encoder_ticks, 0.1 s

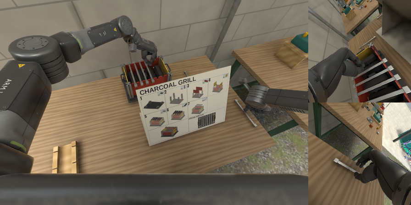R joints 79 64 -122 92 42 -65 127, 413 -505 820, 0 0 -100, 32 -95 0, 22, tips 15 28 124, 24 65 125, 6 65 125, -10 40 66, -22 39 60. L joints 83 14 -98 48 -60 51 130, 607 22 968, 0 0 -100, -31 95 0, 0, tips 14 -40 124, 23 -48 125, 6 -50 125, -10 -41 61, -22 -40 55. Torso joints 380. Base. Head 0 58. Camera 62 -2 1458, 53 0 -85, 0 -100 0
2943,2778,663,3089,2522,1312,3489,22,15,28,124,24,65,125,6,65,125,-10,40,66,-22,39,60,2998,2204,935,2596,1361,2627,3529,0,14,-40,124,23,-48,125,6,-50,125,-10,-41,61,-22,-40,55,380,0,0,2048,2049,2709

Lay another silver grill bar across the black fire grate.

2910,2756,665,3061,2511,1331,3510,15,15,30,124,24,60,125,6,60,125,-10,40,67,-21,39,60,2998,2204,935,2596,1361,2627,3529,0,14,-45,122,24,-50,125,6,-48,124,-10,-41,61,-21,-40,55,380,0,0,2048,2049,2708
